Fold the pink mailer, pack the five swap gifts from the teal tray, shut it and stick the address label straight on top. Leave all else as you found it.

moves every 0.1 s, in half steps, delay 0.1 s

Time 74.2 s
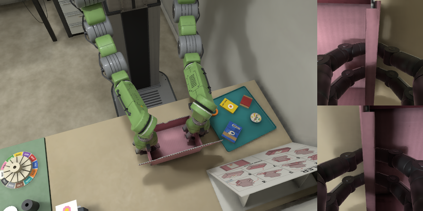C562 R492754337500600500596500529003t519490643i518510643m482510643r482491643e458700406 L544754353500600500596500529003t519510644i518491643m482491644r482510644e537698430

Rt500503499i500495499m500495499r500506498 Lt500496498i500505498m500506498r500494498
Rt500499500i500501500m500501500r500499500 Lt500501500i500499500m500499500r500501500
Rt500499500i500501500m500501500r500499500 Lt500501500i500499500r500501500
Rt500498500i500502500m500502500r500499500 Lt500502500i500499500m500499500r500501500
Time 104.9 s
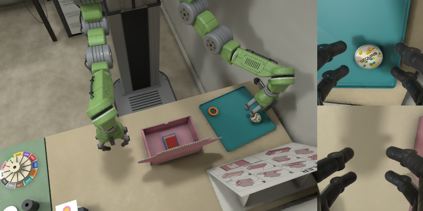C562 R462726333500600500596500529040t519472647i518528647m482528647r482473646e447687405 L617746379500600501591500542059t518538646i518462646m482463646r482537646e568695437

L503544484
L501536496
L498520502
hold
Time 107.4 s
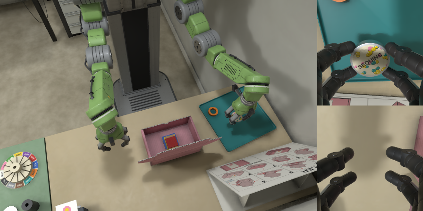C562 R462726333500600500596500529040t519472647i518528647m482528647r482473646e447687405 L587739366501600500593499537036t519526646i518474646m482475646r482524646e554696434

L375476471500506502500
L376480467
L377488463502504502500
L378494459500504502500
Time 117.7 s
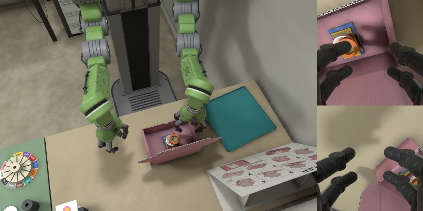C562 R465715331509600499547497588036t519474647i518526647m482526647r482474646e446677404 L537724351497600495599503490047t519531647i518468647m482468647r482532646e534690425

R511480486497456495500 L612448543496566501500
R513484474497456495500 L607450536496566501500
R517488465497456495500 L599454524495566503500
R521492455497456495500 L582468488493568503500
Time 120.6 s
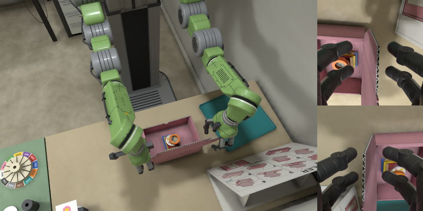C562 R492717314515599505473500596029t519477647i518523647m482523647r482476646e459668384 L557717334485599494534500406041t519528647i518471647m482471647r482529646e548671412

Rt500505500i500495500m500495500r500504500 Lt500495500i500505500m500505500r500495500
Rt500505500i500495500m500495500r500504500 Lt500495500i500505500m500505500r500495500
Rt500505500i500495500m500495500r500504500 Lt500495500i500505500m500505500r500495500
Rt500505500i500495500m500495500r500504500 Lt500495500i500505500m500505500r500495500
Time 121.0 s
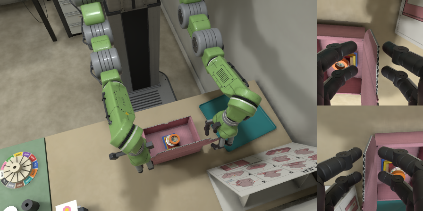C562 R492717314515599505473500596017t519484647i518517647m482517647r482481646e459668384 L557717334485599494534500406028t519521647i518477647m482477647r482523646e548671412

Rt500505500i500495500m500495500r500504500 Lt500495500i500505500m500505500r500495500
Rt500505500i500495500m500495500r500504500 Lt500495500i500505500m500505500r500495500
Rt500505500i500495500m500495500r500504500 Lt500495500i500505500m500505500r500495500
Rt500505500i500495500m500495500r500504500 Lt500495500i500505500m500505500r500495500
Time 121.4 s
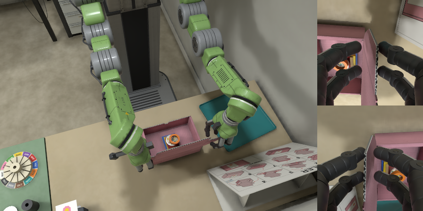C562 R492717314515599505473500596007t519489647i518512647m482512647r482485646e459668384 L557717334485599494534500406018t519516647i518482647m482482647r482518646e548671412

Rt500505500i500495500m500495500r500504500 Lt500495500i500505500m500505500r500495500
Rt500500499i500499500m500495500r500504501 Lt500495500i500505500m500505500r500495500
Rt500499499m500499499r500504500 Lt500495500i500505500m500505500r500495500
Rm500500499r500505500 Lt500499500i500505500m500505500r500495500
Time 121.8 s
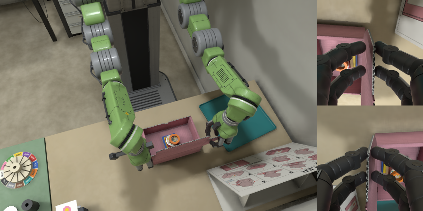C562 R492717314515599505473500596001t519492647i518509647m482508647r482489647e459668384 L557717334485599494534500406006t519510647i518487647m482487647r482512647e548671412

Rt500502499i500497499m500497499r500502499 Li500505500m500505500r500495500
Rt500508497i500488495m500488495r500510495 Li500505500m500505500r500495500
Rt500514494i500480490m500479490r500519490 Lt499495498i500505498m500505498r500495498
Rt500517491i500475486m500474485r500524486 Lt499488495i500513493m500513493r500487493
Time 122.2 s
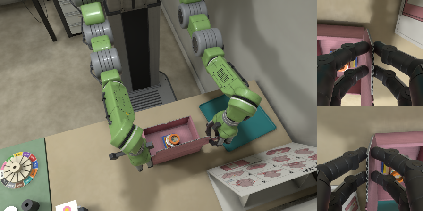C562 R492717314515599505473500596000t519492646i518508647m482507647r482491647e459668384 L557717334485599494534500406001t519510647i518492647m482492647r482508647e548671412

Rm500475486r500524487 Lt500482491i500521488m500521487r500478487
Ri500477487 Lt500482491i500523487m500523486r500477486
R498496510498514500500 L498496508500488500500m500523487
R496494520498538500500 L494496519498464500500t500484492m500522488
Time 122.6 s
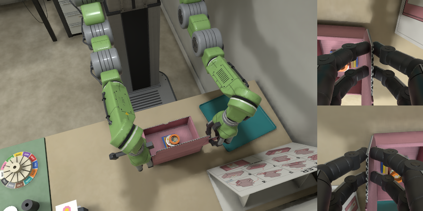C562 R492717314515599504474500596000t519493646i518506646m482505646r482492646e458669385 L557717334485599495535500406000t518507646i518493646m482493646r482506646e548671412

R494496529498554500500 L488496528498446500500r500478488
R495496534500560500500 L486496530498440500500
R498496532500562500500 L484496527500440500500
R502498529500562500500 L483500523500440500500
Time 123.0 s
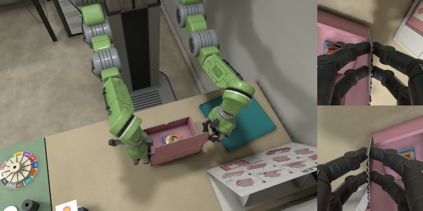C562 R491716319515599497513501599000t519493646i518506646m482506647r482493646e457677393 L555716339490599488568498427000t518507646i518494646m482492646r482506646e545680419

R505500527500560500500 L482502521500440500500
R505500527500560500500m500475485r500522488 L480500520500440502500
R507500526498560500500 L480500518498440502500
R509502526496562499500 L478502518496440499500
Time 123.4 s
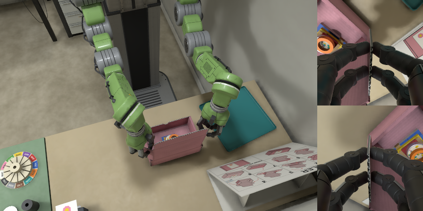C562 R492716325512599489555502583000t519493646i518506646m482506647r482493646e458684399 L551716343496599484593498463000t518507646i518494646m482492646r482506646e541686423

R511502527495562497500 L478502516492440498500
R511502525493562496500 L477502514490440498500
R514502521491560496500 L477504512490440500500i500522488m500524487
R514502519491560494500 L478504508489440502500
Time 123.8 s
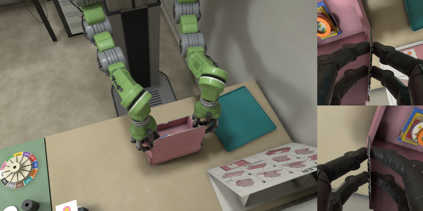C562 R494717329507598480586504550000t519493646i518506646m482506646r482493646e460691405 L547717345506598479600495507000t518507646i518494646m482492646r482506646e536693427

R510506522486548491500 L481508513484454499500
R498512528476524489500 L487514526473478494500
R491518537467506489500 L489518536465494491500
R488522538462500488500 L490524539462500488500
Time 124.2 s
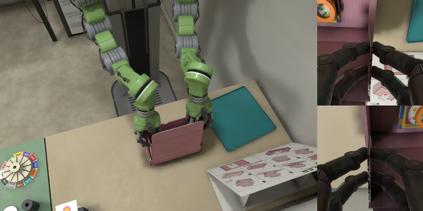C562 R495719334507593464597502525000t519493646i518506646m482506647r482493646e457703416 L543719349515593467594497534000t518507646i518494646m482492646r482505646e532704437

R489526536460500488500 L491528537460500488500
R489530533460500488500 L491532533460500488500
R493530527464500489500i500478488m500474485r500521489 L492532529462500488500m499523487r499480489
R493526523467500491500 L495530524467500491500
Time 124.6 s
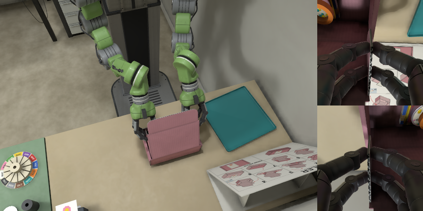C562 R493725340515578439597501525000t519493646i518506646m482506646r482493646e447717436 L541724355523578442594498534000t518507646i518494646m482492646r482505646e530718459

R495518515477500493500 L497522516477500493500
R498508508
R500502500 L500504502496500499500t501484491i499522488m499524486r499480489
hold
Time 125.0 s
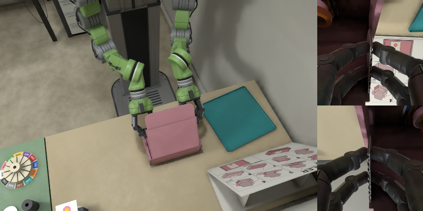C562 R492728343518568429597500525000t519493646i518506646m482506646r482493646e442720443 L541727357526569432594499535000t518507646i518494646m482492646r482505646e531721468

hold
Rt500516492i500479489r500520490
R499498504t500508497i500489495m500487494r500510496
Rt500499500i500499500m500499500r500501500
R497496504i500501500m500501500r500499500
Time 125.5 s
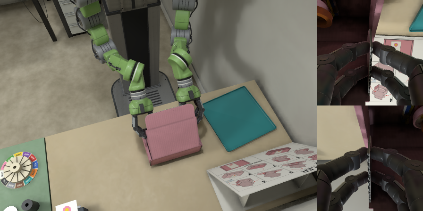C562 R492728343518569429597500525000t519493646i518506646m482506647r482493646e442720444 L540727357526568432594499535000t519507646i518494646m482492646r482505646e531721468

R497496505t500499500i500502500m500501500r500499500
Rt500499499i500502499m500501499r500498499
R501498504t500498499i500504499m500502499r500497499
R501496504t500491499i500510500m500511499r500491500
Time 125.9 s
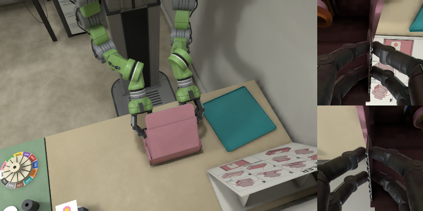C562 R492727343518569429597500525003t519489647i518508646m482509647r482491646e442720444 L540727357526568432594499535000t519506646i518494646m482493646r482506646e531721468

R498494510t500486500i500514501m500515500r500487501
R490480529t500488500m500512500
R479466545500496502500t500495500
R466458536500480512500t500501500i500503500
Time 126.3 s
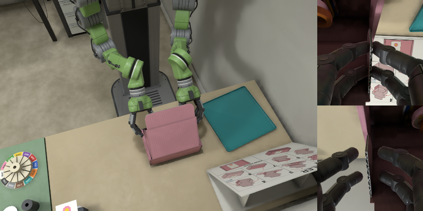C562 R491725346518569429597500525027t519476646i518520647m482521647r482480647e441720445 L540727357525568432594499534000t519506646i518493646m482492646r482506646e531721468

R456458516501462527500
R447462491502444541500
R446468475504432550500e513464456 Le500502500
R457470471503426554500
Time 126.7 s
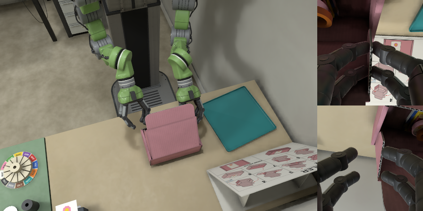C562 R482717350523572435586517549029t519477646i518523647m482523646r482477647e440717446 L540727357526568432594499534000t519506646i518493646m482492646r482506646e531721468

R474470476503426556500
R493472484503426556500
R508474489503426554500
R522474492501426553500
